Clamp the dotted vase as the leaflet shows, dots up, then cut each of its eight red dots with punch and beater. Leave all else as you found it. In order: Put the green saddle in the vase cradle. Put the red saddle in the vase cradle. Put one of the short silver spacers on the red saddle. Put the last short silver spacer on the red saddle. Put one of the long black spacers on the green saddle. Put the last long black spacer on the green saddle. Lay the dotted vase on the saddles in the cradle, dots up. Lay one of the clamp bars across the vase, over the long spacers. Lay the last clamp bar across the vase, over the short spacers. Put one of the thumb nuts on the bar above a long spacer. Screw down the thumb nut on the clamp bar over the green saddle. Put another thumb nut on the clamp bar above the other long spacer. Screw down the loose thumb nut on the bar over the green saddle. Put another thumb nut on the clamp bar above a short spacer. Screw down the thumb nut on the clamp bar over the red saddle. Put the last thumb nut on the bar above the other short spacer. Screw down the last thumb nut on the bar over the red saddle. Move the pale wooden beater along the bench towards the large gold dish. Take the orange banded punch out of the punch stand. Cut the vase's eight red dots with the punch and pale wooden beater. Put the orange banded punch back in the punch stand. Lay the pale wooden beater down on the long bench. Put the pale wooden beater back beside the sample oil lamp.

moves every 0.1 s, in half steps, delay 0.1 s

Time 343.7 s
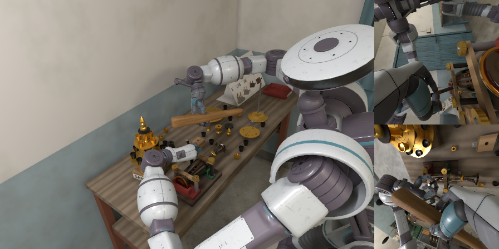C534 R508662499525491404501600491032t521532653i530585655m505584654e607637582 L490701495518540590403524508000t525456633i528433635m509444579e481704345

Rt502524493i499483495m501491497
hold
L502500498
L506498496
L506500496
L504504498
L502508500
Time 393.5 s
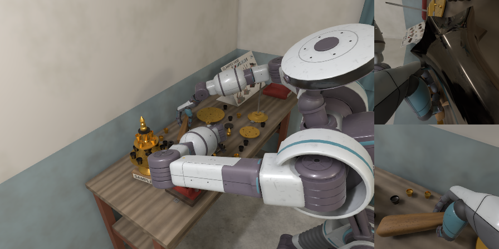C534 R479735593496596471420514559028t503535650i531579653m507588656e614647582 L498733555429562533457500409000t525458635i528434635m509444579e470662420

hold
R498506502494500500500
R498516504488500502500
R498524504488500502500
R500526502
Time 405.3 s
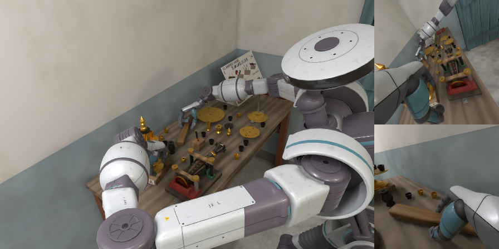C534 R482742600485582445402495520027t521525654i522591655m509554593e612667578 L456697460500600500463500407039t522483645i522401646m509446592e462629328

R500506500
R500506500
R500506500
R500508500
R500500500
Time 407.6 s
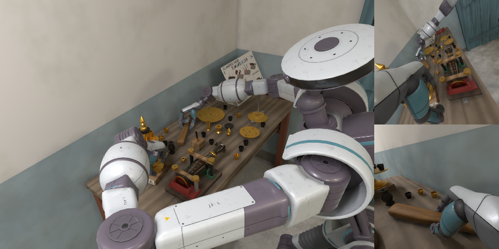C534 R482743599485582445402495520014t521535653i523585655m509554589e612668577 L456697460500600500463500407039t522483645i522401646m509446592e462629328

Ri504474492m500500496
hold
R502496500m500500496
R502478500
R500458500m500500496
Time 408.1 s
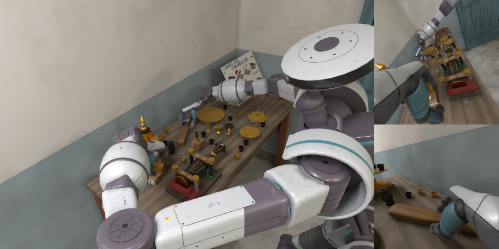C534 R482743599485582445402495520014t521535653i523585655m509554583e612668578 L456697460500600500463500407039t522483645i522401646m509446592e462629328

R500444502
R500442500m500501498
R500440500
R500442500e510470508
R500450500e508474506
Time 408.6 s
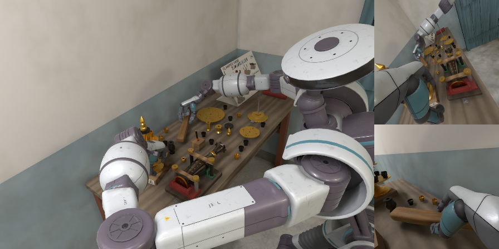C534 R482730600485582445402495520015t521535653i523585655m509555579e615662579 L456697460500600500463500407039t522483645i522401646m509446592e462629328

R500458500e508484504
R500478500e504492502
R500490500
hold
R500500500498500500500
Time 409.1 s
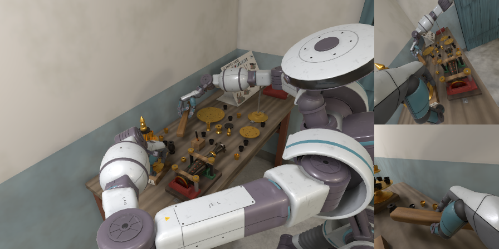C534 R482722599485582445402495520015t521535653i523585655m509555579e617658580 L456697460500600500463500407039t522483645i522401646m509446592e462629328

hold
R498496500
R482488500494508502500
R462478497490516502500
R440476485488522500500
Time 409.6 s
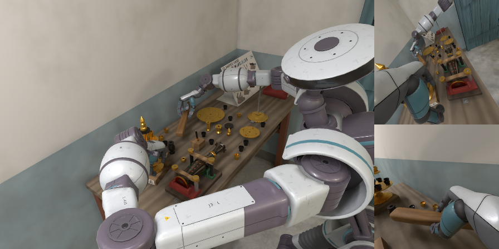C534 R480721600483581444403495522015t521535653i523585655m509555579e616658580 L456697460500600500463500407039t522483645i522401646m509446592e462629328

R423478472486528500500
R415482452484530502500e466490501
R415488438486528502500
R416490426490524502500
R420494420492520502500
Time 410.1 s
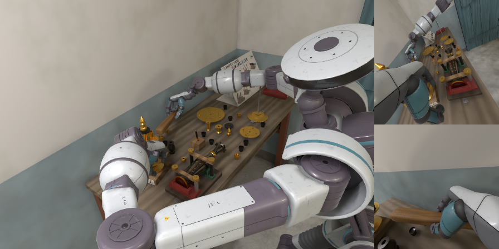C534 R460716590470574440410499544015t521535653i523585655m509555579e608656580 L455697460500600500463500407039t522483645i522401646m509446592e462629328

R422498416496518502500e450472497
R424502414498514502500e440464495
R424502414498512502500
R426508414500510500500
R426510414502508500500t505525492m500501500
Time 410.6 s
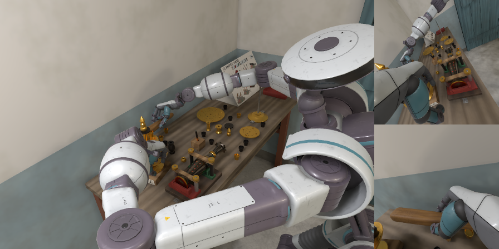C534 R439717569460571442418501557015t521535653i523585655m509555579e594650579 L456697460500600500463500407039t522483645i522401646m509446592e462629328

R424512416504506502500
R422516420504504502500e415500468
R422522426506504502500e421524464
R427532440508504502500e431544462
R437544453510504502500e441556461
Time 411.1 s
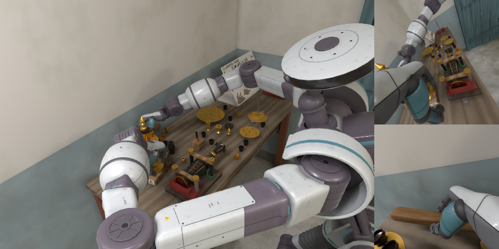C534 R419721548457573447421498561015t521535653i523585655m509556579e572647571 L455697460500600500463500407039t522483645i522401646m509446592e462629328

R459548475e461550469
R484546490e482540480
R498542502e494534488
R502536502e498528492
R500520502e498516494
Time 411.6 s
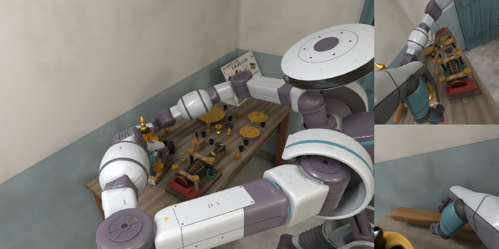C534 R409734541456575451422495562015t522535653i523585655m509556579e563658564 L455697460500600500463500407039t522483645i522401646m509446592e462629328

hold
hold
hold
R502498500
hold
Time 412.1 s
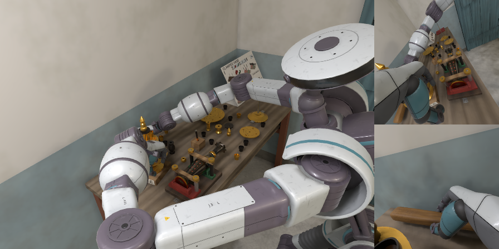C534 R409736541456575451422495563015t522535653i523585655m509556579e562660563 L455697460500600500463500407039t522483645i522401646m509446592e462629328

R502504500
R502516500
R500524500
R500524500
R500516502
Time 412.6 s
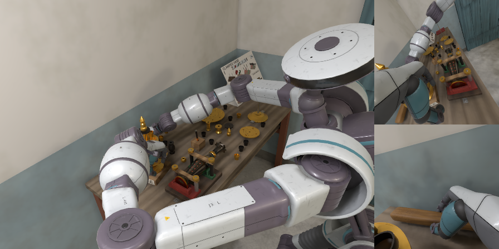C534 R410739541456575451422495563015t522535653i523585655m509556579e562662563 L456697460500600500463500407039t522483645i522401646m509446592e462629328

hold
hold
hold
hold
R500500500
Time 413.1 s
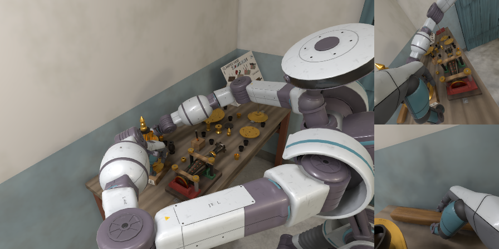C534 R409742541456575451422495563015t522535653i523585655m509556579e562663562 L456697460500600500463500407039t522483645i522401646m509446592e462629328

R500504500
R500506500
R502504500
R502504500
R500506500
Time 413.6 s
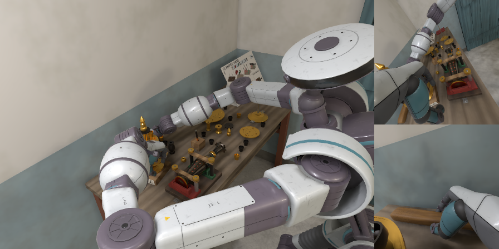C534 R409743541456575451422495563015t522535653i523585655m509556579e562664562 L455697460500600500463500407039t522483645i522401646m509446592e462629328

R500506500
R500504500
R502506500
R500498500
R500498500
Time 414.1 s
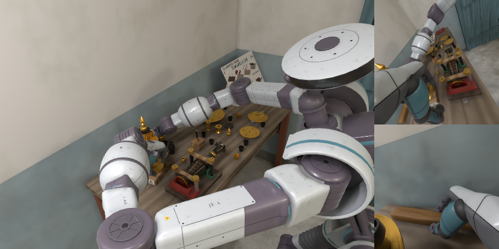C534 R409744541455575451422494563015t522535653i523585655m509556579e561665561 L456697460500600500463500407039t522483645i522401646m509446592e462629328

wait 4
R500500500500500500500t503520494i503479494
Rt501508498i501492498
Rt500499500i500501500
hold
hold
Rt500499500i500501500
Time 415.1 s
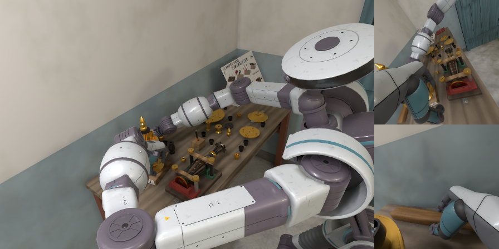C534 R409744541456575451422495563018t522532653i522587655m509556579e561665561 L456697460500600500463500407039t522483645i522401646m509446592e462629328

Rt500498500i499502500
Rt500492500i499506500m500499503
Rt500490500i499508500m500499508
Ri500505500m500498509
Rt499494500i500501500m500499509
Rt499496500m500500503
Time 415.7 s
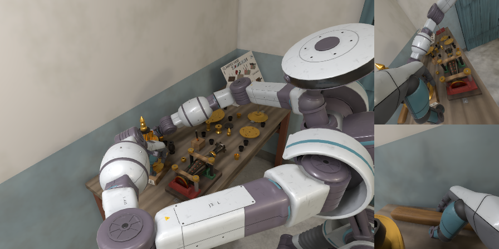C534 R409744541456575451422495563030t522524653i521594655m509554586e561665561 L456697460500600500463500407039t522483645i522401646m509446592e462629328

R500498498t500499500m500500504
R500478498t500501500m500501505
R500452500t500501500i500501500
R506430504t500497500i500504500m500501502
R516424506t500493500i500508500e523454526
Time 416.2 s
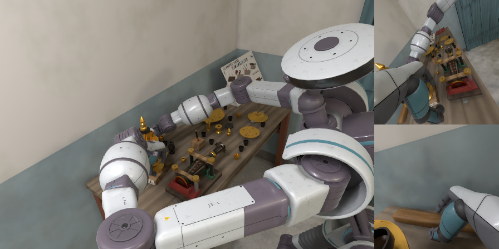C534 R409739541455575451422495563032t522522653i522594655m509554593e562663563 L455697460500600500463500407039t522483645i522401646m509446592e462629328

R542426515t500490500i500510500e551454539
R573436524t500488500i500511500e577460548
R593446532t500489500i500510500e595464550
R595440534e597458546
R597442534e595458540
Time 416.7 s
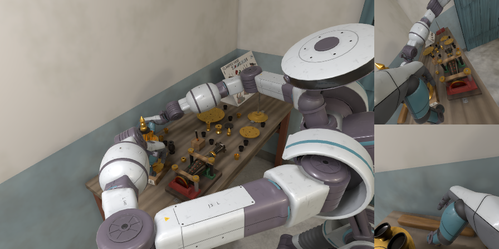C534 R423721546455575452423494563052t521509653i522607655m509555593e578653573 L455697460500600500463500407039t522483645i522401646m509446592e462629328

R595446532e599454536
R593442534e597452530
R593442536e597454524
R593440538e598456518
R593442538e596462512
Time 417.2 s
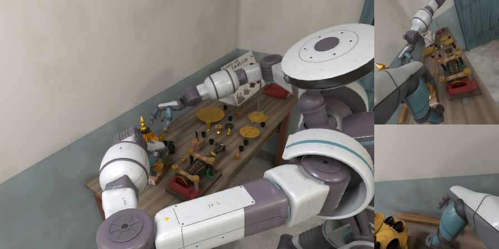C534 R447705555455575452423494563057t521505653i522610655m509555593e604642582 L455697460500600500463500407039t522483645i522401646m509446592e462629328

R593442538e600464508
R591442536e602466504
R587446532
R579446528
R563458523
